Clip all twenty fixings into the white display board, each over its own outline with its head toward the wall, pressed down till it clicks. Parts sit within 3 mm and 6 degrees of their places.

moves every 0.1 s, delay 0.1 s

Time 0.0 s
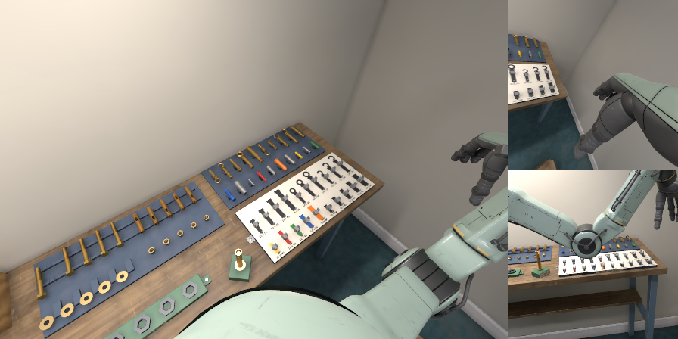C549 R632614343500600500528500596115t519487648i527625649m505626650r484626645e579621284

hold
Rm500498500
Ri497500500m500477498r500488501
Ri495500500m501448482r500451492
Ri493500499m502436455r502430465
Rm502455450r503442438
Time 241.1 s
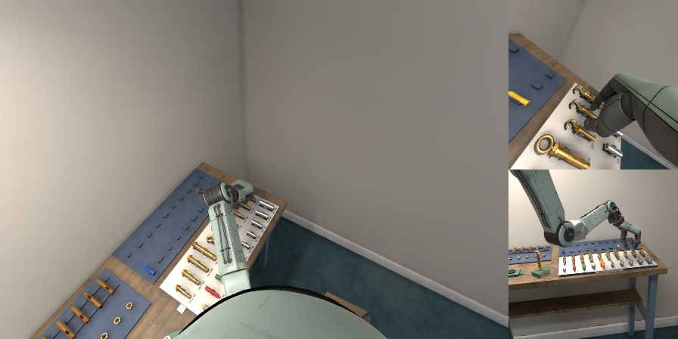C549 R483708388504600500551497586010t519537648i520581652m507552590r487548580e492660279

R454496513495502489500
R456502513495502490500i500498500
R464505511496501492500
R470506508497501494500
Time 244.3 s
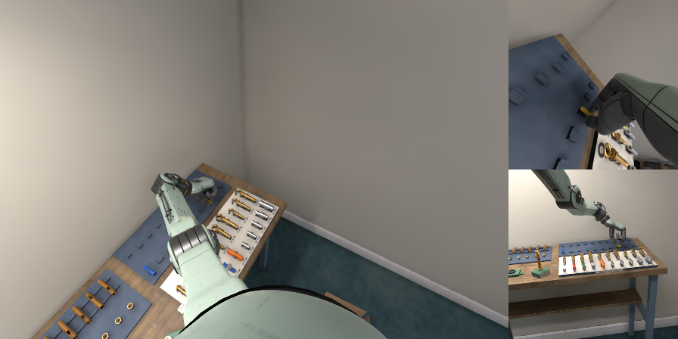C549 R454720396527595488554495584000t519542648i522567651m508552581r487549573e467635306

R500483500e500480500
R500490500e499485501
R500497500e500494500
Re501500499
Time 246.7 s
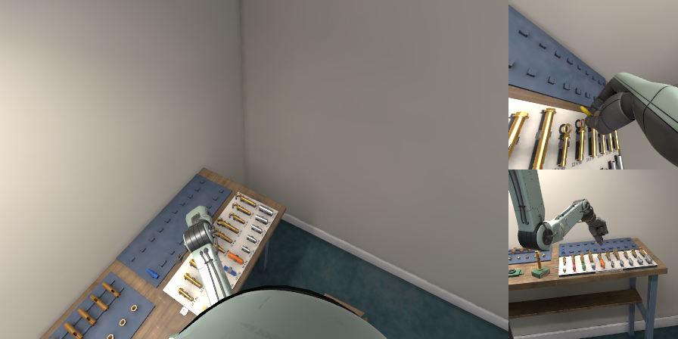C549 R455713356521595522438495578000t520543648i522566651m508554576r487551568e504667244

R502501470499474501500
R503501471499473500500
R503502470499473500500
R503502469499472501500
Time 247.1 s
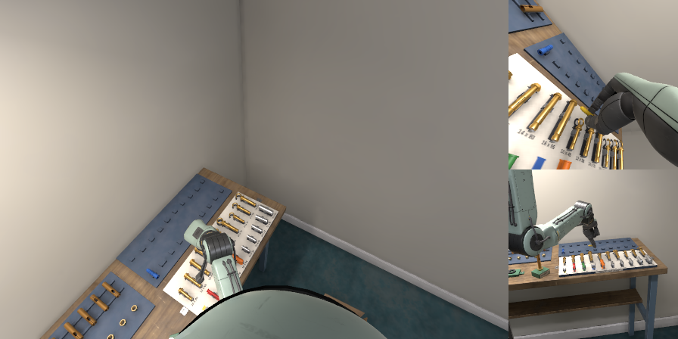C549 R456713343510595529412495548000t520543648i522566651m508554576r487551568e507667235

R503502467499470501500
R504503465499468500500
R504503465499468500500
R503504465499468500500
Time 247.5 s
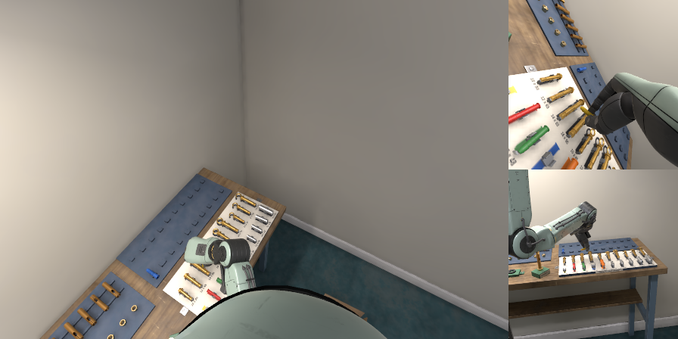C549 R457714328496595531400495503000t520543648i522566651m508554576r487551568e506667230

R503505465498467500500
R504506465498467500500
R504506465498467500500
R503507465498467499500
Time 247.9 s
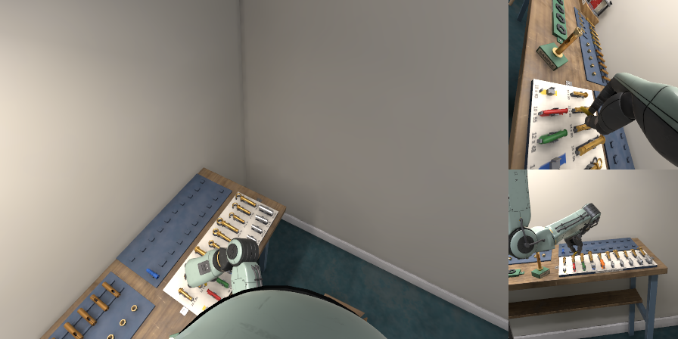C549 R458716312482595526411495455000t520543648i522566651m508554576r487551568e506667231

R503509468498469499500
R503511472498472499500
R502512479498479499500
R501513486498486500500
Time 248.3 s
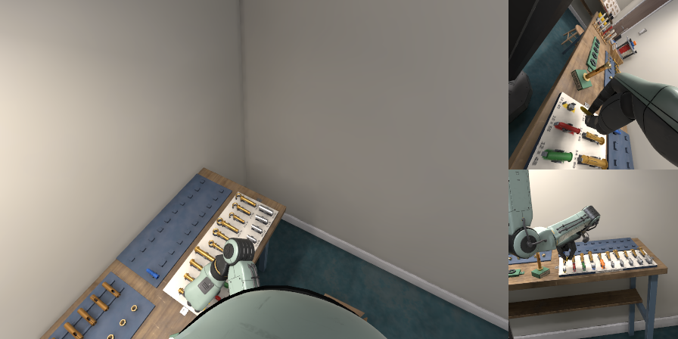C549 R458719299473595515438495421000t520543648i522566651m508554576r487551568e506667233

R501509492499493500500t501510497i502489496
R500504497t501506498i501493497r500501499
Rt501504499i501495498r499500500
Rm500500501r500500501
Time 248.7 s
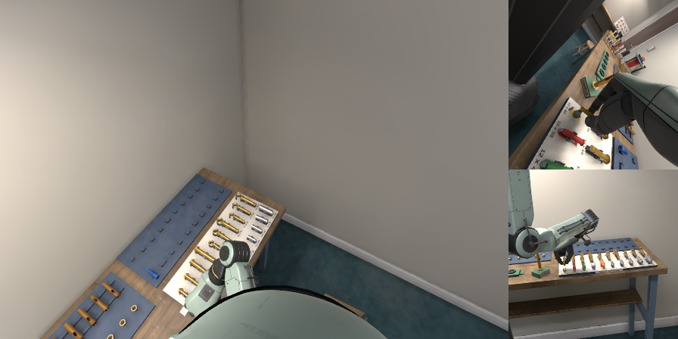C549 R458723296472595512446495416000t519543648i522567650m508554576r487552567e506667234

Rm500499502r500499502
hold
hold
R500505499500501500500
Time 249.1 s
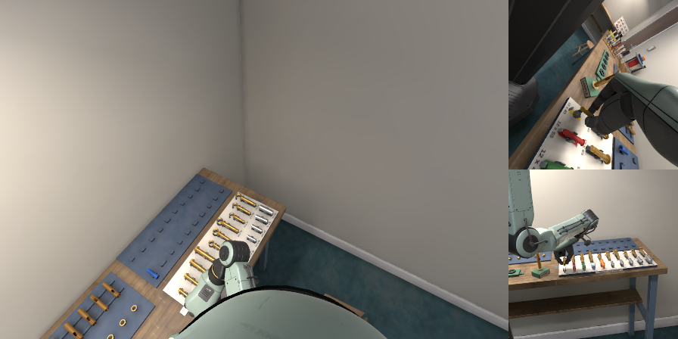C549 R458723296472595512446495416000t520542648i522567650m508553578r486551569e506667234

R500511499500502500500
R500512499500502500500
R500510499
R501506500
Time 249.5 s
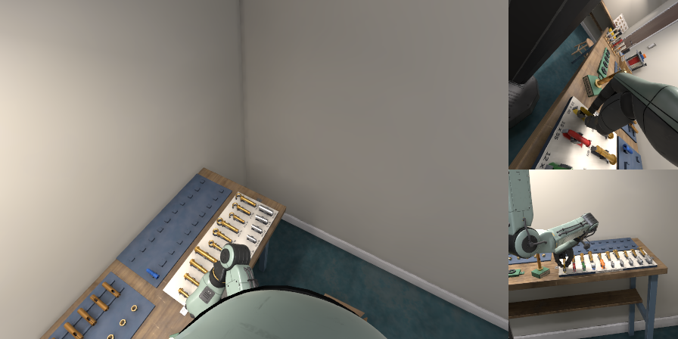C549 R458727295473595513444495418000t520542648i522567650m508553578r486551569e506667233

R501503499i500496499m500500501r500500501
Rt500502500i500498500
Rt500499500i501500500m500500499r500500499
Ri500500499m500500499r500500499
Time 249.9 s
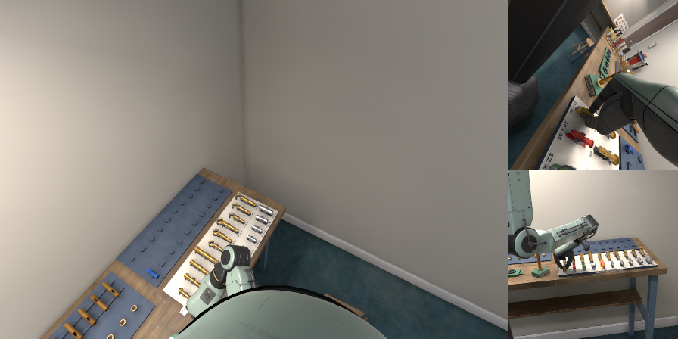C549 R459728295472595513444495417000t519541649i522567651m508553578r486551570e506667233

Rt500499500i500501500
Rt500499500
Rt501498500i500503500
Rt501497500
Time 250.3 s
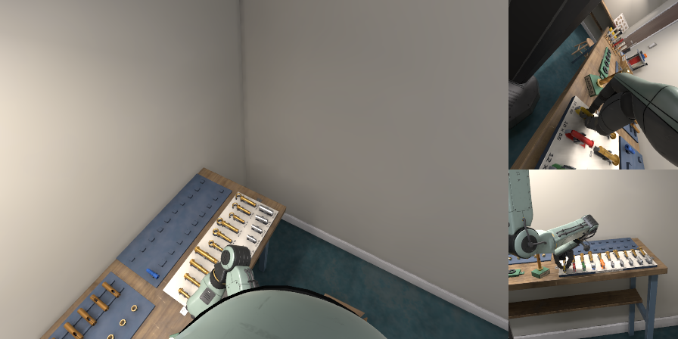C549 R459728295473595513444495417002t519540649i522569651m508553578r486551569e506667233

Rt500498500i499505500m500500502r500499504
Rt499500500i499504500m500497505r500499506
Rt500501500m500499508r500499507
Rm500500507r500499506
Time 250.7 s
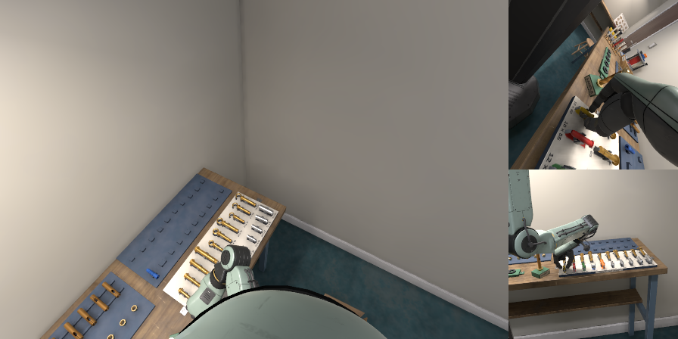C549 R459728295473595513444495417005t519538649i521574650m508551583r486550575e506667233

Rm500501505r500499504
Rr500499503
Rm500500503
R501499500
R502492500502499502500
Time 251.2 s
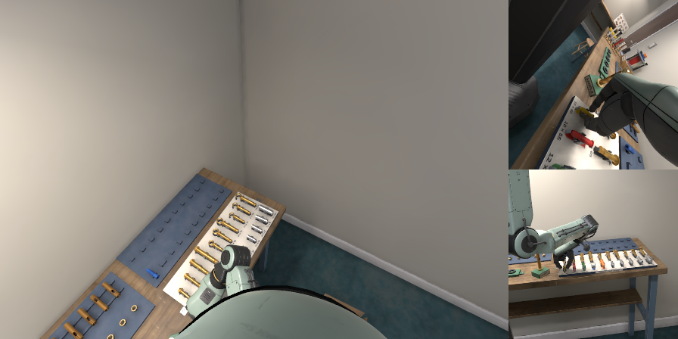C549 R459728295472595513444495417005t519539649i521574650m508552589r486548580e506667233

R503484500505498505500
R511486502509497508500
R521494505511495510500
R517501505508496507500
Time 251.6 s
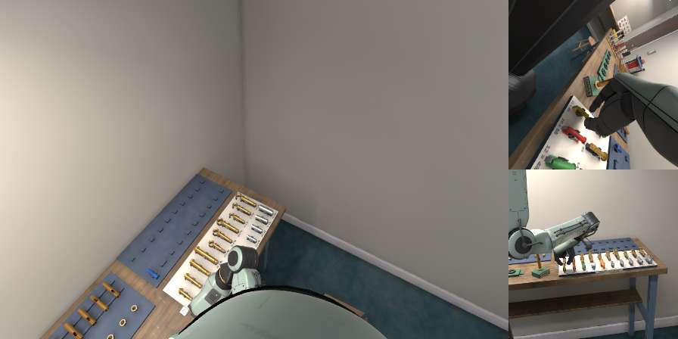C549 R463722297461589522448499414005t520539649i521574650m508552590r486548580e506666228

R507505503
R501509501501500500500
R499511500
R500512498
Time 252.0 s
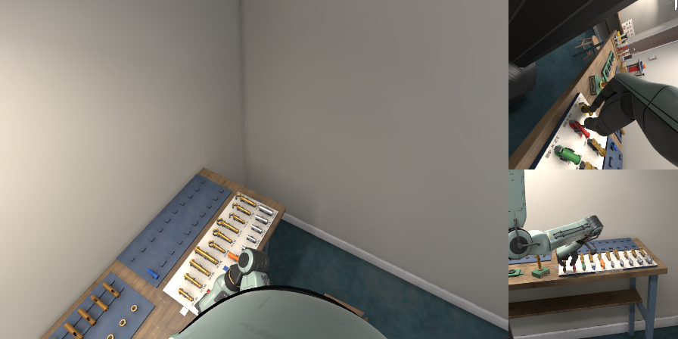C549 R465724298458587525450500414004t520539649i521572650m508552590r486548580e505666227

R500515499
R500516499
Ri500503501
Ri499504502
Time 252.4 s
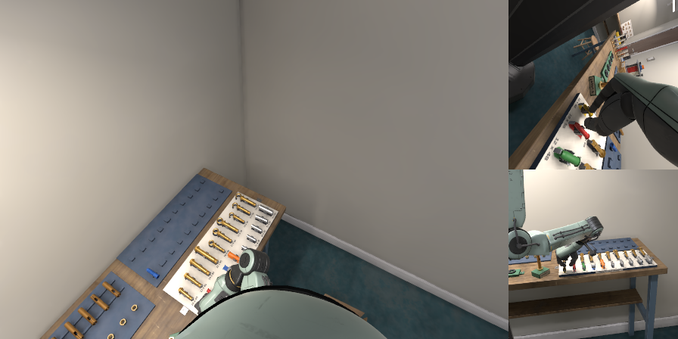C549 R464725298456587524450499414004t520539649i521571649m508552590r486548580e504666228

Ri499505502
hold
R500505500i499506502
R499491500t500498500i499508502
R488480504499500496500t500496500i499510502
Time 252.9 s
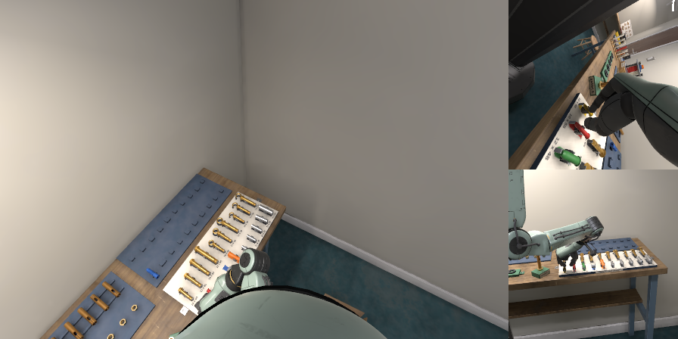C549 R465724297458587524449499414005t520539649i521574650m508552590r486548580e505666227

R476476511498500495500i500504500
R464482517496501494500i500499499
R456488521494501493500
R450493525493501492500
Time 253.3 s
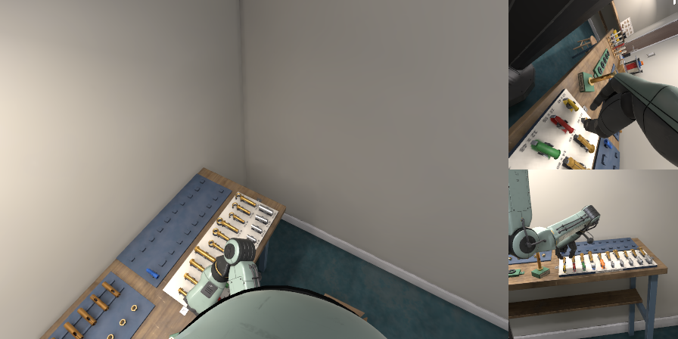C549 R453715303465592520448500414011t519535649i521579651m508552590r486548580e505667240

R446496527493501492500
R445499526493501492500
R446502526493501492500
R449506524493501493500
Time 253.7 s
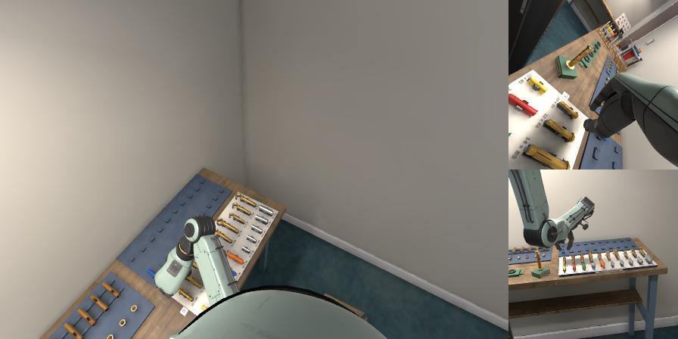C549 R430715313479597511447498415011t519535649i521578650m508552590r486548580e493665263

R456509521494501494500
R464511518495500495500
R475513512497500497500
R486513507499501499500
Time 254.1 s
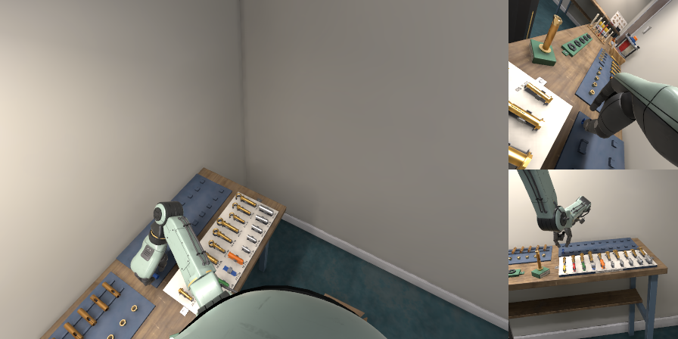C549 R413719321489599502447495416011t519535649i521578650m508552590r486548580e479657279

R495509503
R500503501500500501500
hold
hold
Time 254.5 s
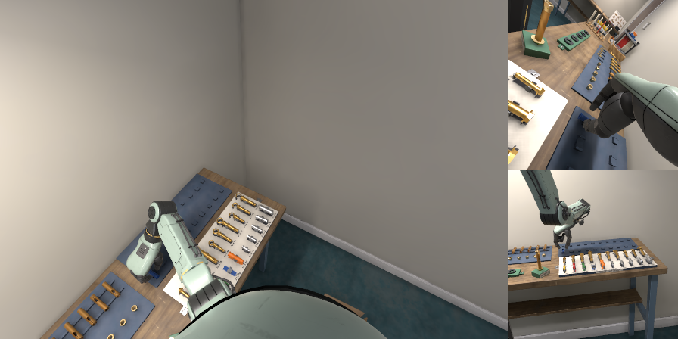C549 R410723323489599501446495416011t519535649i521578650m508552590r486548580e478656281

hold
R499507500500501500500
R499514500
R500515500
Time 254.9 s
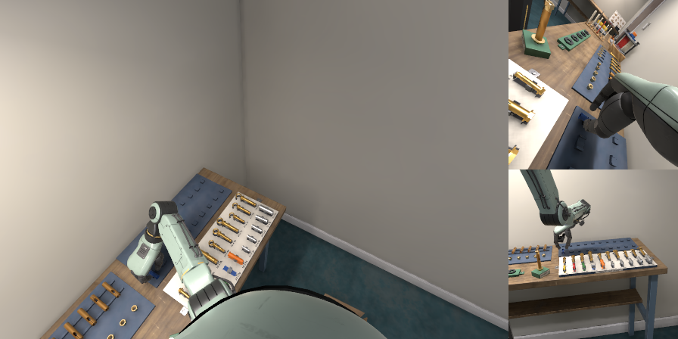C549 R410725323489599501445495416011t519535649i521578650m508552590r486548580e478656281

R500512500t500502500i500497500
R500508500t500505500i501494500
R500504500
Rt500504500i501494500
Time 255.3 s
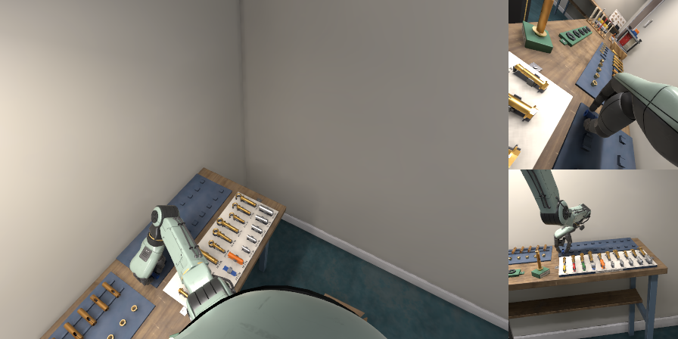C549 R410729323489599501446495416006t520538649i521574650m508552590r486548580e477656282

Rt500504500i500494500
Rt500504500i500494500
Rt500502499i500497499
Rt501507498i502493497m500500497r500500498
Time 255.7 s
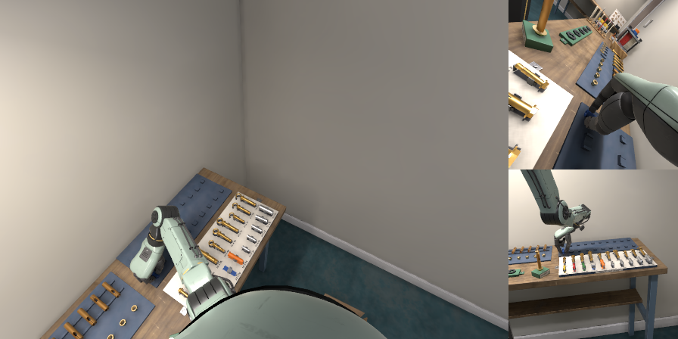C549 R410730323489599501445495416001t519541649i521570651m508552590r486548580e477656282

Rt501512496i502488495m500499496r500500496
Rt501513496
Ri501488496m500500496r500500496
R500498500500501500500i502488496m500500496r500500497
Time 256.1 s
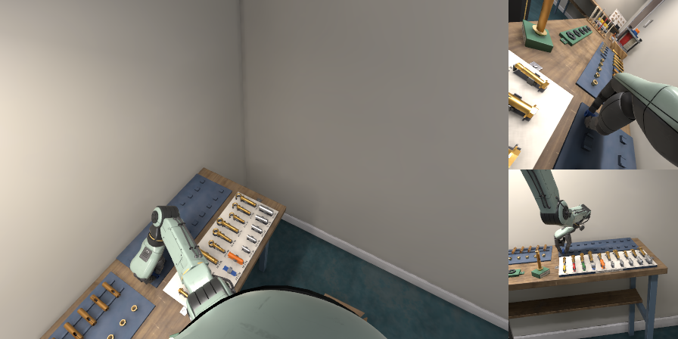C549 R410730323489599501445495416000t519541648i522569650m508551586r486548576e477656282

R502491500500506500500m500500496r500500497
R506484500500513500500m500500496r500501497
R510482500500522500500
R512484500500528500500m500500496r500501497
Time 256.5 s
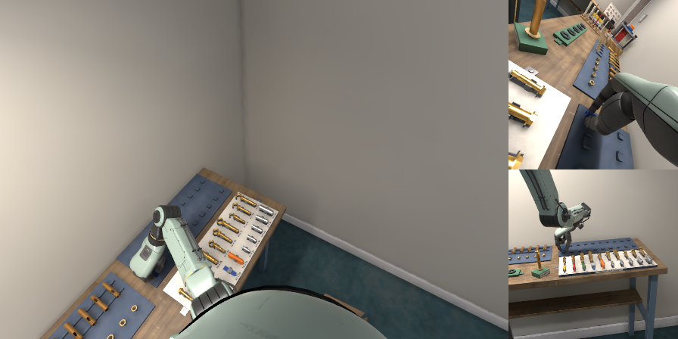C549 R412725323489599503434495425000t519542648i522569650m508552581r486549572e484660275

R514487500500532500500
R514490500500533500500t502512496m500501497r500501497
R514492500500534500500
R514493501500534500500
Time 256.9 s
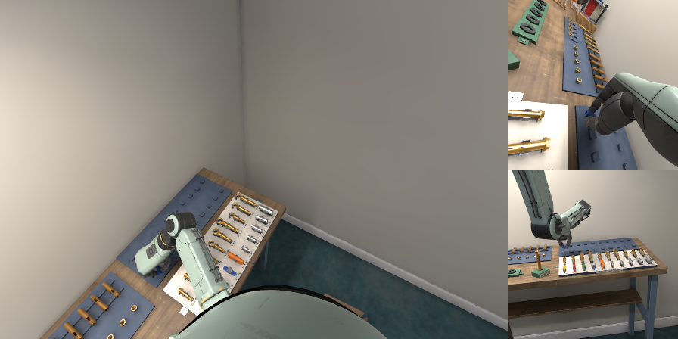C549 R418719323492599507407495465000t519542648i522569650m508552577r486550569e495666259

R515493501501533500500m500502499r500502499
R516494501501533500500
R516495501501533500500
R515496501501532500500
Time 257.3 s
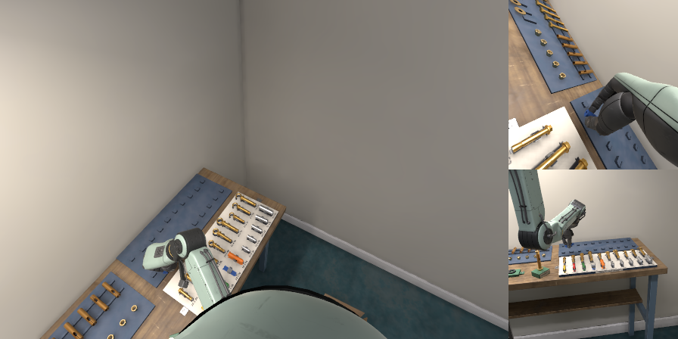C549 R425716324497599510401495515001t519542648i522569650m508554576r486552567e503667244

R515496501501530500500
R515497502500529500500
R516498502500529500500
R516498502501529499500
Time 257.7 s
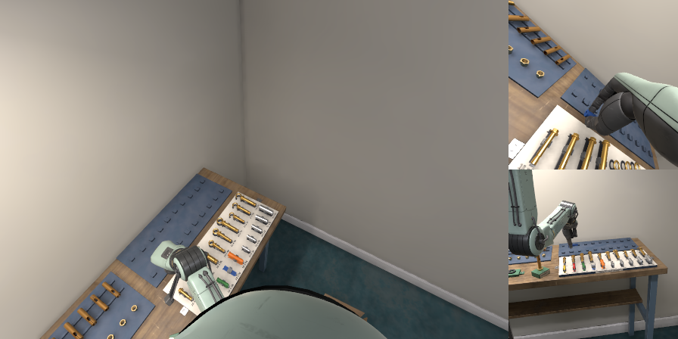C549 R432715325501599510419495558001t519542648i522569650m508554576r486552567e510667235

R516498502501528499500
R517498502501528499500
R518499502500529499500
R521500502500530499500
